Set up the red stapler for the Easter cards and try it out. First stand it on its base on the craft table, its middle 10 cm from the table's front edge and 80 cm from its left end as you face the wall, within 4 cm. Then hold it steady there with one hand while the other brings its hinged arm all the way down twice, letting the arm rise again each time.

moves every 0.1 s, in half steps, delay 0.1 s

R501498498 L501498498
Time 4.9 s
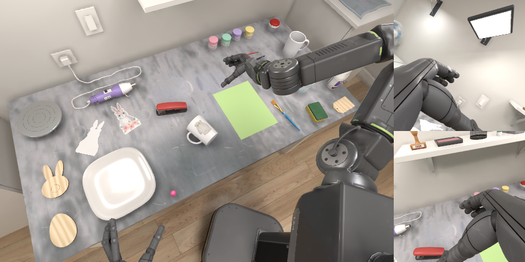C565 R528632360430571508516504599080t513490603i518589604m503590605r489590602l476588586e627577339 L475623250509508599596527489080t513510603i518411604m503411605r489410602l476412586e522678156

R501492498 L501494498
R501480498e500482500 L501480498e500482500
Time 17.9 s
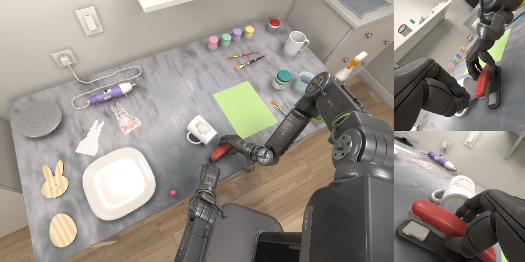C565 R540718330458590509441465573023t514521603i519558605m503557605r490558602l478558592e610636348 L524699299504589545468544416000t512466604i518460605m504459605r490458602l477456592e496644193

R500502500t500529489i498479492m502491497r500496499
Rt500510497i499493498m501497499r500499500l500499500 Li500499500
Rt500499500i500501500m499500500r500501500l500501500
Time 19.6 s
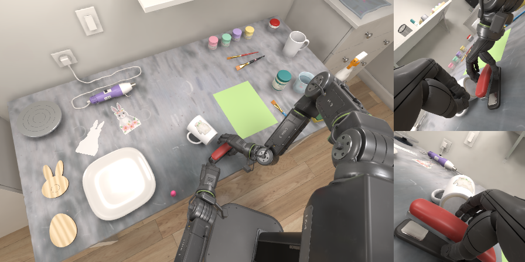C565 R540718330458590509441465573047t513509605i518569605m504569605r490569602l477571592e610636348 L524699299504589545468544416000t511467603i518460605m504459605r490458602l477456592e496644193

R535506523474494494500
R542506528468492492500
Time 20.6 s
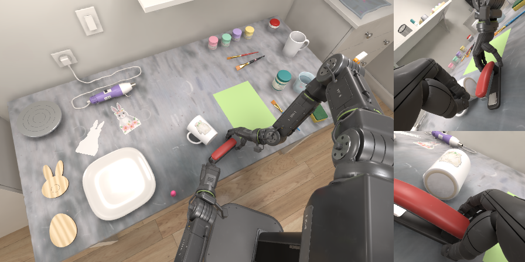C565 R551722338464591479435492576047t513509605i518569605m504569605r490569602l477571592e613622353 L524699299504589545468544416000t511467603i518460605m504459605r490458602l477456592e496644193

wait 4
R500500497
hold
hold
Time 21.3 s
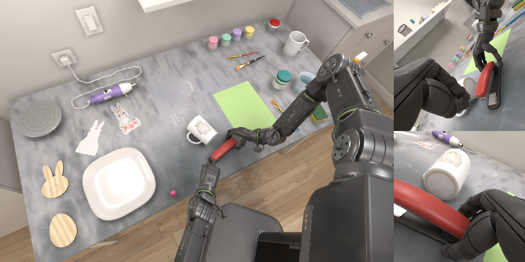C565 R551722338464591479435492576047t513509605i518569605m504569605r490569602l477571592e613622353 L524699299504589545468544416000t511467603i518459605m504459605r490458602l477456592e496644193

hold
Rt500503500i500497500m500498500r499497500l499497500 L511504519t501497499
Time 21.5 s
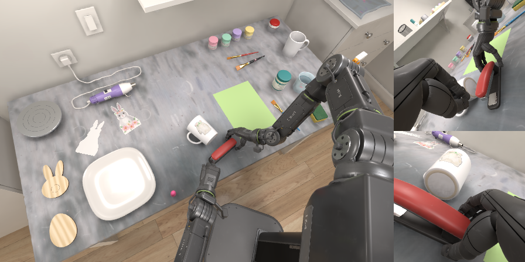C565 R551722338464591479435492576047t513509605i518569605m504569605r490569602l477571592e613622353 L524699299504589545468544416000t511467603i518459605m504459605r490458602l477456592e496644193

R501498498500502500500t500505500i500495500m500495500r499495500l499495500 L521508545
R501498498i500495500r500495500l500495500 L531512571
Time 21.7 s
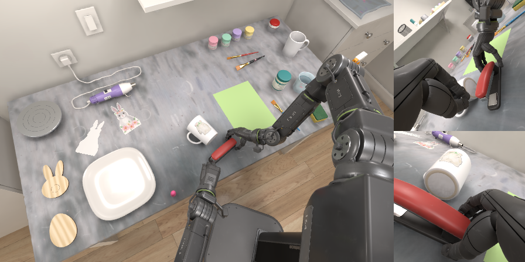C565 R551722337464591479435492576045t513510605i518568605m504568605r489568602l477569592e613622353 L525699301504589545468544416000t512466603i518459605m504459605r490458602l477457592e496645193

R501498498t500504500i500495500m500495500r500495500l500495500 L535516584
R501498498500502500500t500504500i500495500m500495500r500495500l500495500 L535520582499500502500
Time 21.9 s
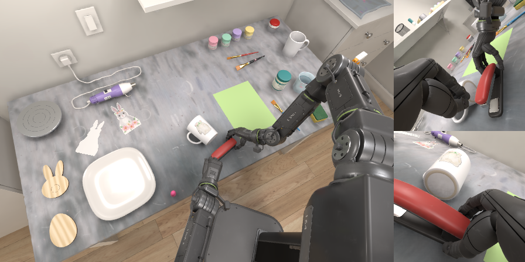C565 R551722338464591479436492576038t513513605i518564605m504565605r489565602l477566592e613622353 L527701307504589545468544416000t512466603i518459605m504459605r490458602l477457592e498646199

Rt500504500i500494500m500495500r500495500l500495500 L531526571
Rt500504500i500494500m500495500r500495500l500495500 L521530547
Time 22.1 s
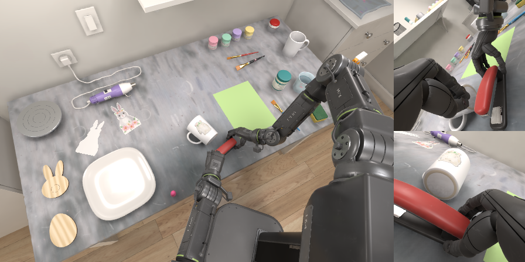C565 R551722338464591479436492577033t513516605i518561605m504562605r489561602l477563592e613622353 L530703314504590544468543416000t512466603i518459605m504459605r490458602l477457592e501646207

Rt500505500i500494500m500496500r500495500l500495500 L513532528
Rt500505500i500500499m500495500r500495500l500495500 L507524511
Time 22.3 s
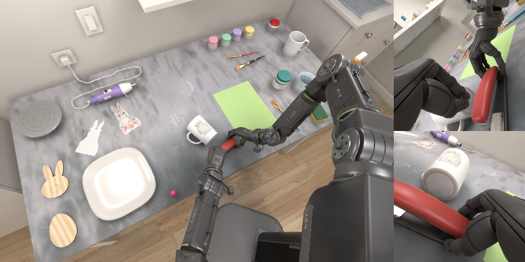C565 R551722338464591480437492577028t513518605i518558606m504559605r489558602l477560592e613622353 L532705318504590544468543416000t512466603i518459605m504459605r490458602l477457592e504647212

R501498496t500502500i500501500m500495500r500495500l500495500
Rt500503499i500497499m499500500r500495500l500496500
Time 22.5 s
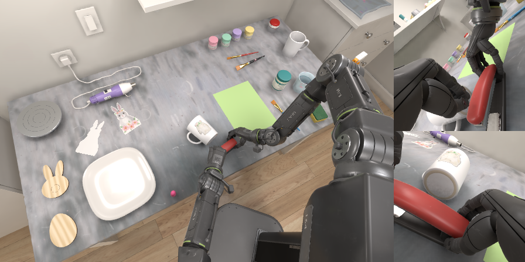C565 R551722338464591480437492577026t513519605i518558605m504557605r489555602l477556592e613622353 L532707319504590544468543416000t512466603i518459605m504459605r490458602l477457592e506648214

Rt500509498i500493499m500499499
Rt501516496i500490498m500497499
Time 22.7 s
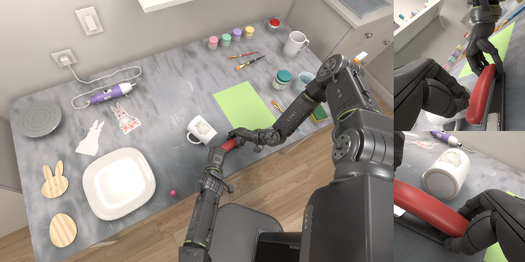C565 R551722337464591480437492577026t513519605i518557605m503557606r489552602l477554592e613622353 L532708319504590544468543416000t512466603i518459605m504459605r490458602l477457592e507648215

Rt501520494i500489497m500495498
L500508497
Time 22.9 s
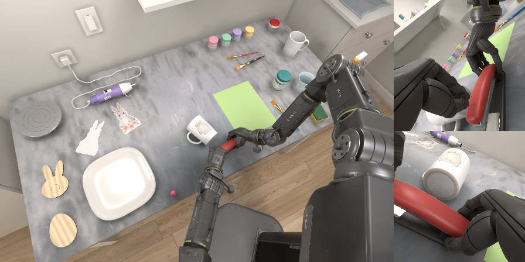C565 R551722337464591480437492577024t513521604i518557605m503557605r489551602l477553592e613622353 L532708319503590544468543416000t512466603i518459605m504459605r490458602l477457592e507648215

Ri499488497m500494498r500499500l500499500 L500524497
Rt502518495 L498538496
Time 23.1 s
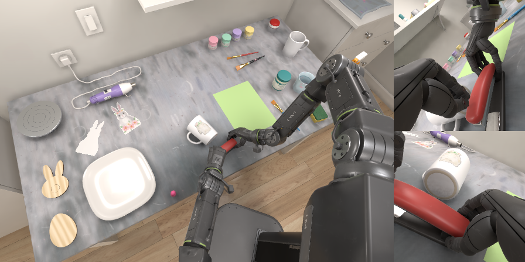C565 R551722337464591480437492577023t513521604i518557605m503557605r489551602l477553592e613622353 L532708319503590544468543416000t512466603i518459605m504459605r490458602l477457592e507648215

L497548495
L495548493
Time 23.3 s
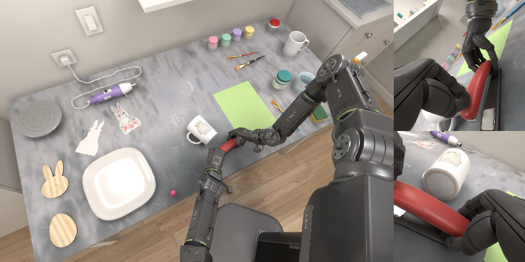C565 R551722337464591480437492577023t512521604i517557606m503557605r489550602l477552592e613622353 L532712319504590544468543416000t512465603i518458605m504459605r490458602l477457592e508649216

L495548493t502484494i499509496m500505498
L497538495t505472484i498517491m500509495
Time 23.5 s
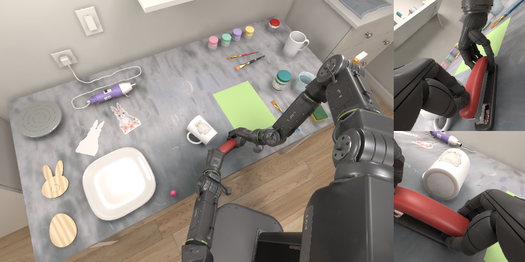C565 R551722337464591480437492577023t512521604i517557606m503557605r489550602l477552592e613622353 L532715319504589545468543416000t511463602i518458606m504458605r490458602l477457592e509649217

L498528496t507467477i497522487m501512493
L498526496499500502500
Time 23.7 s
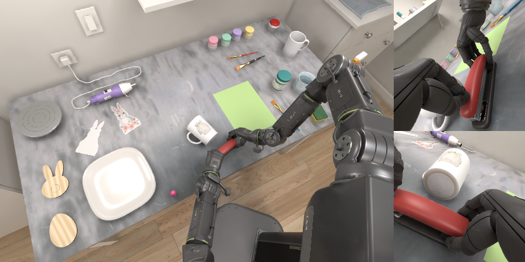C565 R551722337464591480437492577023t512521604i517557606m503557605r489550602l477552592e613622353 L532716319504589546468544416000t511458601i518458605m502459605r490458602l477457592e510649217

Lt507474480m503510494
Lt507476482m502510494
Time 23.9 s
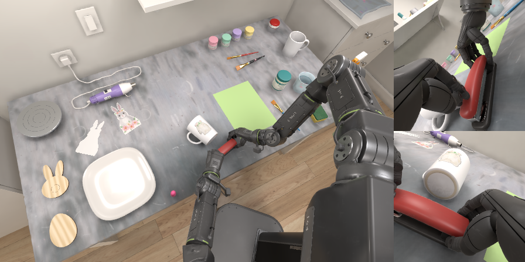C565 R551722337464591480437492577023t512522604i517557606m503557605r489550602l477552592e613622353 L532716319505589546468545417000t511453598i518458605m503460604r490458602l477457592e510649217

hold
L497524498t507477483i497523487
L500504500
L502482501t506480486i497522489m501509495
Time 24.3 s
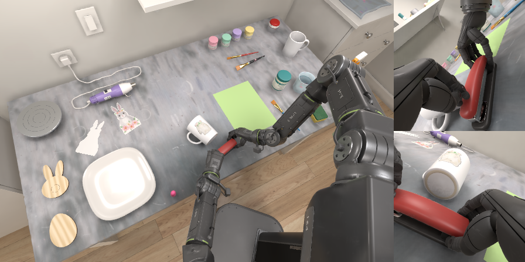C565 R551722337464591480437492577023t512522604i517557606m503557605r489550602l477552592e613622353 L532716319505588546468545417000t512452598i518458605m503460604r490458602l477457592e510649217

L505460504t504487491i498517491m501507496
L504450501t502494497i498511494m500505498
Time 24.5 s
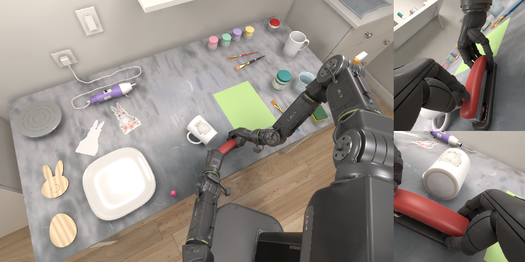C565 R551722337464591479437492577023t512521604i517557606m503557605r489550602l477552592e613622353 L532715319505589546468544416000t512452599i518459605m504460604r490458602l477457592e510649217

L503460500t500501501i500506496m499502499
Lt500509504i501500499m501499500
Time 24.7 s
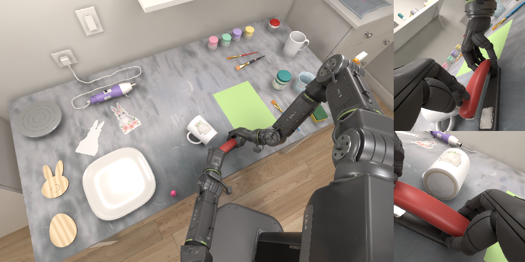C565 R551722337464591479437492577023t513521604i517557606m503557605r489550602l477552592e613622353 L532711319504589545468544416000t511453599i518460604m502460604r490458602l477457592e508649216

Lt500510504i501499500m501499500
Li500499501
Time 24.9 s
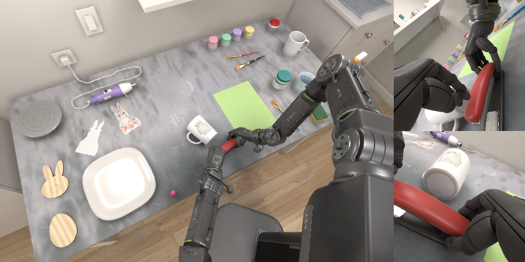C565 R551722337464591479437492577023t513521604i517557606m503557605r489550602l477552592e613622353 L532709320504589545468543416000t512454600i519460604m503460605r490458602l477457592e507648215

Lt499509503
Lt498509503i500500501
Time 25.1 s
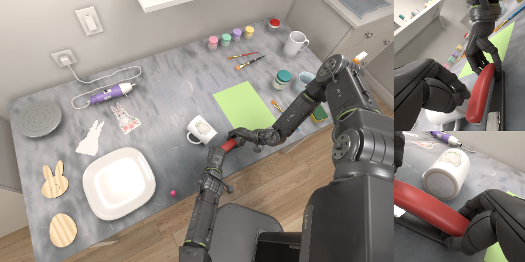C565 R551722337464591480437492577023t513521604i517557606m503557605r489550602l477552592e613622353 L532708320504589545467543416000t512455600i520458605m503459605r490458602l477457592e507648215

L501506496i501500500
L501520496t498508502i501500500
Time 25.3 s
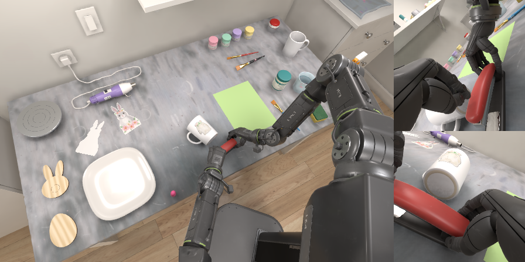C565 R551722337464591480437492577023t513521604i517557606m503557605r489550602l477552592e613622353 L532708320504589545467543416000t512456600i520458605m503460605r490458602l477457592e507648215

L499536494
L497548495t497508502
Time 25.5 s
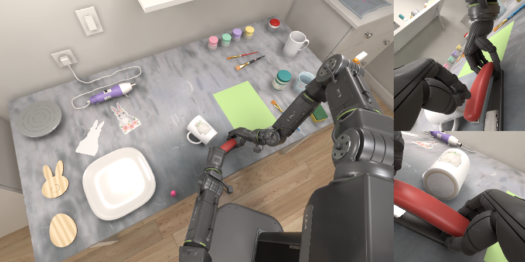C565 R551722337464591480437492577023t513521604i517557606m503557605r489550602l477552592e613622353 L532710319504589545467543416000t512456600i521459605m503460604r490458602l477457592e507648215

L497548495
L495546493i501498501
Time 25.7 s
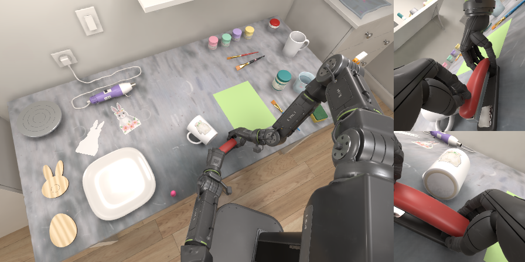C565 R551722337464591480437492577023t513521604i517557606m503557605r489550602l477552592e613622353 L532714319504589545468544416000t512457599i520460605m503460604r490458602l477457592e509649216

L497538495i501498501
hold
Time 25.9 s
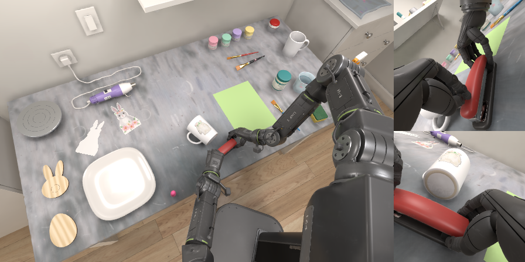C565 R551722337464591480437492577023t512521604i517557606m503557605r489550602l477552592e613622353 L531716319504589546468544417000t512457599i520460605m503460604r490458602l477457592e510649217

Lt496508502
L500526500
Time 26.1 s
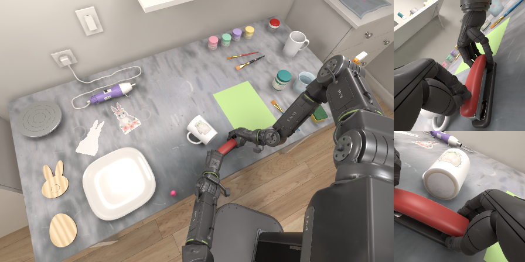C565 R551722337464591480437492577023t512521604i517557606m503557605r489550602l477552592e613622353 L531716318505589546468545417000t512457600i521459605m503460604r490458602l477457592e510649217

hold
Li501498500
L500522500t496507502
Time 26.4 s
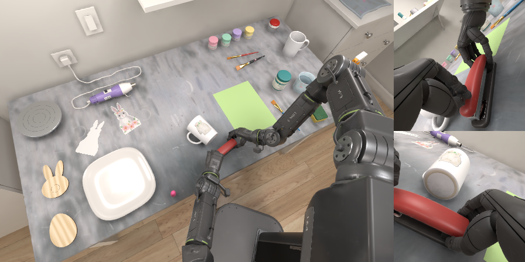C565 R551722337464591480437492577023t512521604i517557606m503557605r489550602l477552592e613622353 L531716318505589546468545417000t512458599i521459605m503461604r490458602l477457592e510649217

L503504502i501498501
L505480504
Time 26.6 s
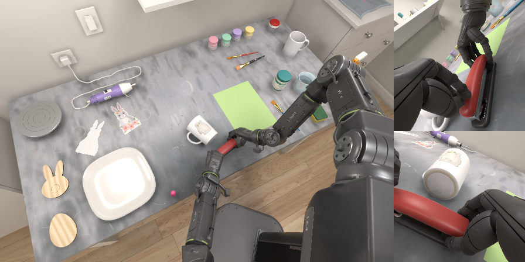C565 R551722337464591480437492577023t512521604i517557606m503557605r489550602l477552592e613622353 L531716318505589546468545417000t512459599i521458605m503461604r490458602l477457592e510649217

L506460505
L505450504
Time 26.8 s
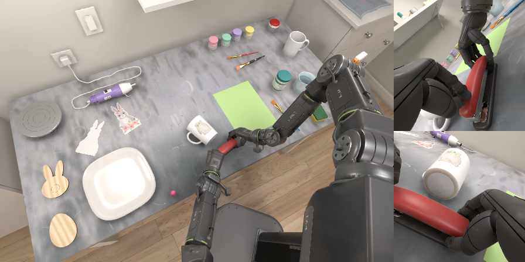C565 R551722337464591479437492577023t512521604i517557606m503557605r489550602l477552592e613622353 L532714319504589545468544416000t512459599i521459605m503461604r490458602l477457592e509649217

L503460502
hold
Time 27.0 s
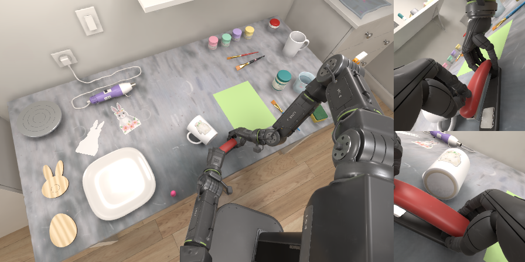C565 R551722338464591479437492577023t513521604i517557606m503557605r489550602l477552592e613622353 L532710319504589545467543416000t513459599i522457606m503461604r490458602l477457592e508649216

hold
hold
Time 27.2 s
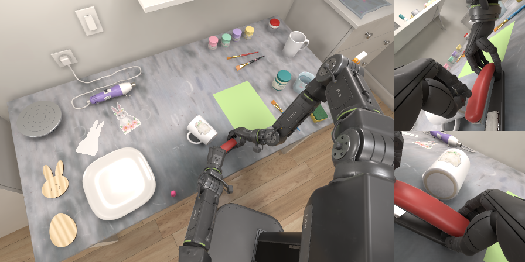C565 R551722338464591480437492577023t513521604i517557606m503557605r489550602l477552592e613622353 L532708319504589545467543416000t513459599i522457606m503461604r490458602l477457592e507648215

hold
hold
R501498498t501509498i500493498m500497499 L501484483t495509502i500498500m499496502r500497500l499498500
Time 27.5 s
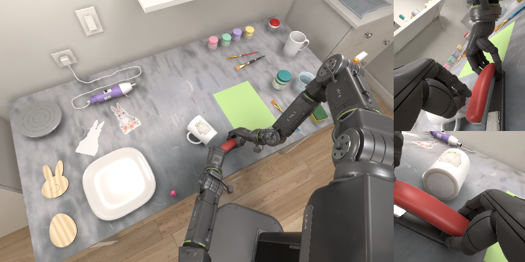C565 R551722337464591480437492577023t513521604i517557606m503557605r489550602l477552592e613622353 L532708319504589545467543416000t513459599i522457606m503461604r490458602l477457592e507648215

Rt499500500i500499500m500499500 L500468464t495519503i501490502m499490502r500492501l498489501
Rt500499500i500501500m500501500r500501500l500501500 L497460439t495529504i501478503m498473504r499478501l498479501e473512428
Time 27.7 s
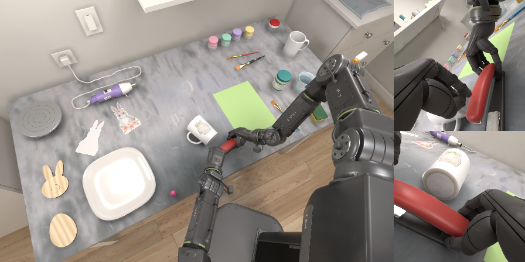C565 R551722338464591479437492577024t513520605i517557606m503557605r489550602l477552592e613622353 L532707318504589545467543416000t512461600i522456606m503460604r490456602l477455592e506648214

Rt500499500i500502500m500502500r500502500l500502500 L495462417t498527502i501477501m500475501r500476500l499479500e473514409
Rt500499500i500502500m500503500r500503500l500503500 L494470408t501516501i499483499m501484499r500483499l501485499e477514404
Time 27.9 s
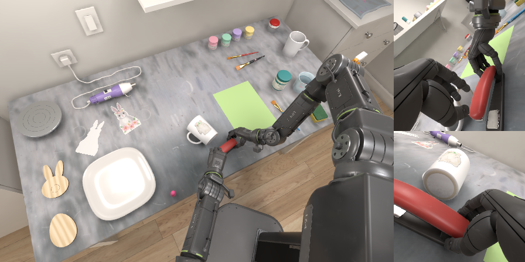C565 R551722338464591479437492577026t512519605i517558606m503558605r489551602l477553592e613622353 L532704313503589545468543416025t508481603i523441609m502444607r489443604l475441593e504649209

R501494498t500498500i500503500m500503500r500504500l500504500 L494478411t502507500i497492497m501493498l502492498
R504474498t500493500i500508500m500508500r500510500l500511500 L496484422i498495497
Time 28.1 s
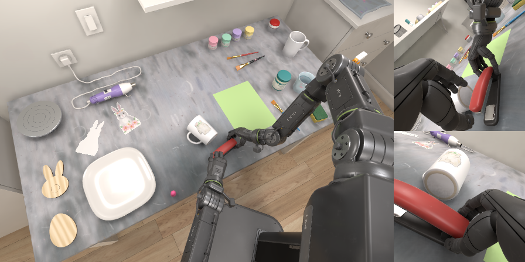C565 R551722337464591480437492577028t512519605i517559606m503560605r489553602l477555592e613622353 L531701306503589545468543416044t509490603i522434609m503434606r489433603l476432593e502650200

R507446498t500488500i500512500m500512500r500515501l499518500 L497488436t501500501i497498498
R509422479t500485500i500515500m500516500r500518501l499520499 L498492458t501499501i498500499l500499500
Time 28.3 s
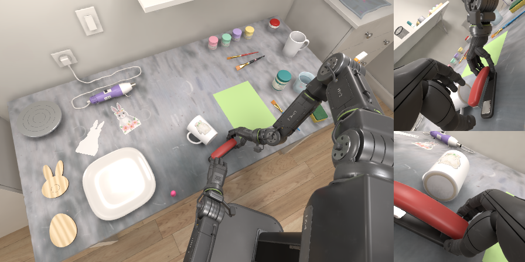C565 R551720337464591480437492577037t512515605i517564606m503564606r489558602l477561592e613621354 L530700299503589545468543416047t510491603i520431606m503432605r489432602l477430592e501651193

R509412456t500487500i500512500r500515500l500514498
R505420433i500507499r500512499 Lt501499500i499501499
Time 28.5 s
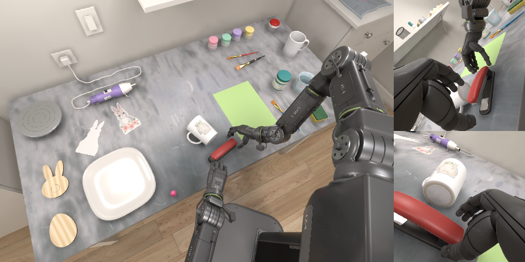C565 R552713336464591480437492577056t512505605i517574606m503574606r489570603l476576591e613616355 L530699296503589545468543416047t510491604i519431606m503432605r489432602l477430591e500651189

R502436420l500502499 Lt501499500
R501452422
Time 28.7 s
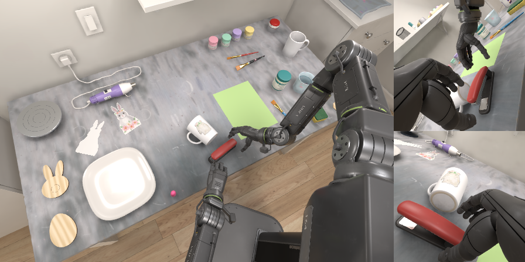C565 R553707331464591480437492577065t512500605i517578606m503578605r489577602l477579590e613611355 L530699296504589545467543416046t511490604i518432606m503432605r489432602l477429592e500651188

R501464432 Lt502499501
R501476454l500502499
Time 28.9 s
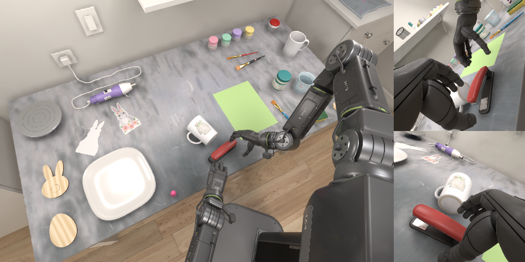C565 R553703324464591480437492577066t512500605i517578605m503578605r489579602l477577591e614611355 L530699296504589545467543416045t511490604i518432605m503432605r489432602l477430592e500651188

R500488474 Lt501500500
hold
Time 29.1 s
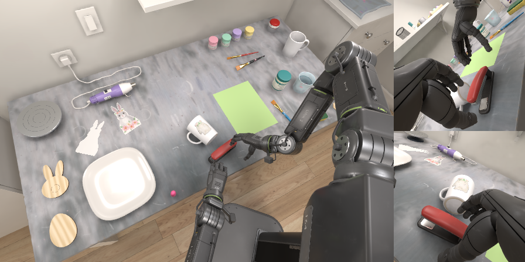C565 R552701321464591480437492577066t512499605i517578605m503578605r489579602l477577591e614612355 L530699296504589545467543416045t513489605i518432605m503432605r489432602l477430592e500650188

hold
Rl499503499
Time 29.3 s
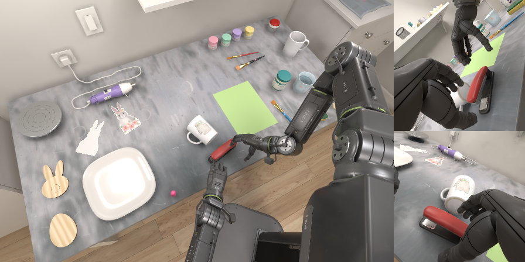C565 R552701320464591480437492577066t512499605i517578605m503578605r489579602l478577591e614612355 L530699296504589545467543416045t513490604i518432605m503432605r489432602l477430592e500650188

hold
hold
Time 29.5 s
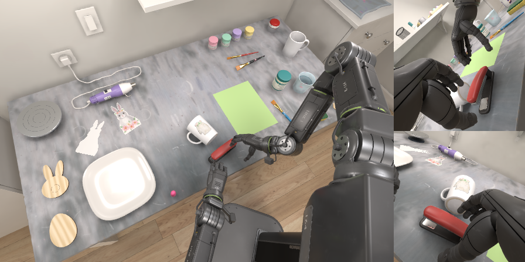C565 R552701320464591480437492577066t512499605i517578605m503578605r489579602l477578591e614612355 L530699296504589545467543416045t513490604i518432605m503432605r489432602l477430592e500650188

hold
hold
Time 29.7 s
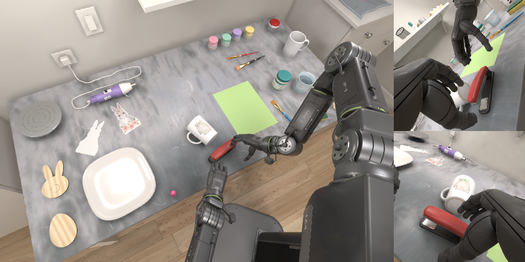C565 R552701320464591480437492577066t512499605i517578605m503578605r489579602l477580590e614612355 L530699296504589545467543416045t513490604i518432605m503432605r489432602l477430592e500650188

hold
hold
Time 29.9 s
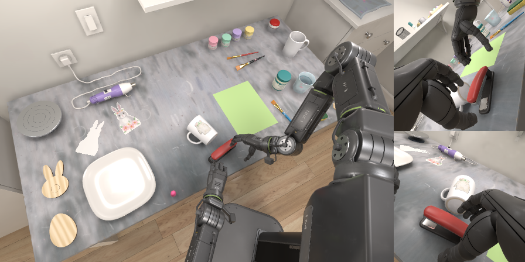C565 R552701320464591480437492577066t512499605i517578605m503578605r489579602l477580590e614612355 L530699296504589545467543416045t513490604i518432605m503432605r489432602l477430592e500650188

hold
hold
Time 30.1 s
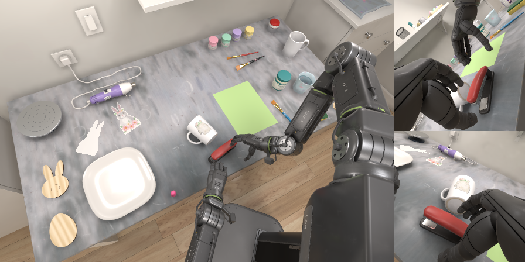C565 R552701320464591480437492577066t512499605i517578605m503578605r489579602l477580590e614612355 L530699296504589545467543416045t513490604i518432605m503432605r489432602l477430592e500650188

hold
hold
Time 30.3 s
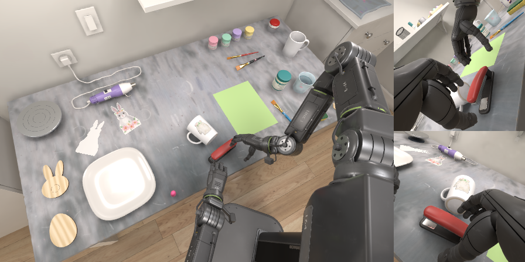C565 R552701320464591480437492577066t512499605i517578605m503578605r489579602l477580590e614612355 L530699296504589545467543416045t513490604i518432605m503432605r489432602l477430592e500651188

done
